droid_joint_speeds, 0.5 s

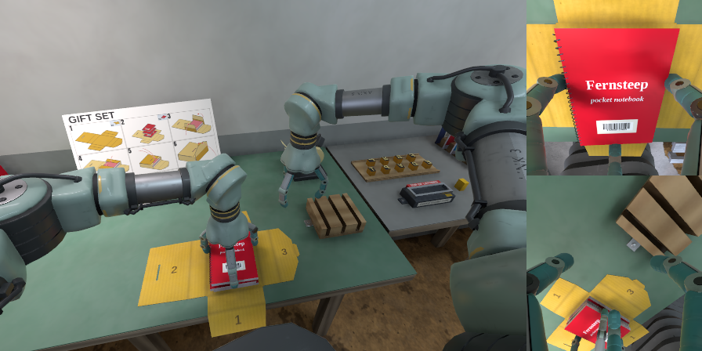R joints 113 50 -119 99 -104 91 20, 503 -310 120, 0 0 -100, -100 6 0, 99, tips 0 -62 147, 49 28 147, -47 27 147. L joints 91 -2 -101 86 -116 96 -14, 437 -98 38, -4 2 -100, 29 -96 -3, 121, tips 0 71 147, 59 -33 147, -58 -32 147. Torso joints 356. Base. Camera 106 -37 553, 72 -31 -62, -40 -92 0

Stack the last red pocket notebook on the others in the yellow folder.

[0.00, 0.00, 0.00, 0.00, 0.00, 0.00, 0.00, 0.57, 0.000, 0.024, 0.000, -0.032, -0.018, -0.025, 0.029, -0.018, -0.027, -0.01, 0.00, 0.00, 0.00, 0.00, -0.01, 0.01, 0.09, 0.000, 0.031, -0.003, 0.033, -0.022, -0.003, -0.031, -0.019, -0.002, 0.000, 0.000, 0.000, 0.000]
